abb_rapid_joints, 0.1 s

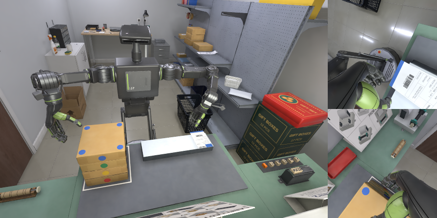R joints 103 66 -80 95 -88 95 -61, 504 -332 1115, 22 65 -72, 18 -76 -63, 80, tips 15 -1 125, 21 94 125, 4 94 125, -13 95 121, -27 96 107. L joints 87 88 -97 117 -75 82 -1, 337 346 916, 41 -51 -76, 80 -19 57, 36, tips 15 -21 124, 21 -73 125, 4 -73 125, -12 -73 122, -28 -75 109. Torso joints 417. Base. Camera 1087 -100 1612, -79 23 -57, 24 97 6
T_ROB_R: MoveAbsJ [102.7,66.1,-80.0,94.7,-87.7,94.8,-60.6], vmax, fine, tool0;
T_ROB_R: g_MoveTo 79.9;
T_ROB_R: Set_thumb [14.8,-0.7,124.5];
T_ROB_R: Set_index [21.4,94.4,125.4];
T_ROB_R: Set_middle [3.9,94.1,125.2];
T_ROB_R: Set_ring [-12.7,94.6,121.4];
T_ROB_R: Set_little [-27.3,95.8,106.7];
T_ROB_L: MoveAbsJ [87.4,88.2,-96.5,117.0,-75.0,81.8,-0.7], vmax, fine, tool0;
T_ROB_L: g_MoveTo 36.2;
T_ROB_L: Set_thumb [14.9,-21.3,124.1];
T_ROB_L: Set_index [20.9,-72.5,125.2];
T_ROB_L: Set_middle [3.9,-72.6,125.4];
T_ROB_L: Set_ring [-12.3,-72.6,121.6];
T_ROB_L: Set_little [-27.5,-74.9,109.1];
Set_torso [417.0];
Set_base [0.0,0.0,0.0];

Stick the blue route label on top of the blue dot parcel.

T_ROB_R: MoveAbsJ [102.9,65.2,-80.0,93.2,-87.8,95.4,-61.2], vmax, fine, tool0;
T_ROB_R: g_MoveTo 79.5;
T_ROB_R: Set_thumb [14.8,-0.6,124.5];
T_ROB_R: Set_index [21.3,94.3,125.4];
T_ROB_R: Set_middle [4.1,94.2,125.2];
T_ROB_R: Set_ring [-12.6,94.5,121.4];
T_ROB_L: MoveAbsJ [86.0,91.3,-96.8,114.3,-73.3,80.8,-3.9], vmax, fine, tool0;
T_ROB_L: g_MoveTo 36.1;
T_ROB_L: Set_thumb [15.2,-21.0,124.0];
T_ROB_L: Set_index [21.3,-72.0,125.2];
T_ROB_L: Set_middle [4.0,-72.6,125.7];
T_ROB_L: Set_ring [-12.3,-72.8,122.0];
T_ROB_L: Set_little [-27.6,-75.4,109.1];
Set_base [0.0,0.1,0.0];
